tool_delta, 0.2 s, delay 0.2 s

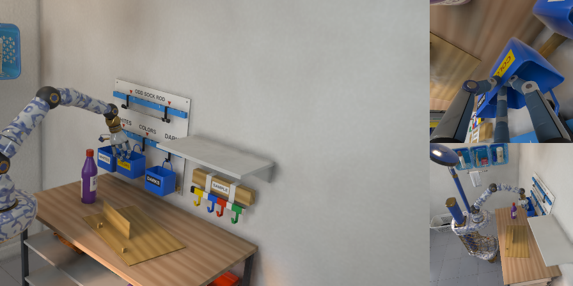R -372 743 1972, 29 95 8, 61 -25 76, 0, tips 0 -9 146, 6 5 146, -5 5 147. Base. Camera 1759, 3 30 95, 99 -11 0

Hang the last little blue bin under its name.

R502522519509500497501t500513493i485490489m515489489 B500500500
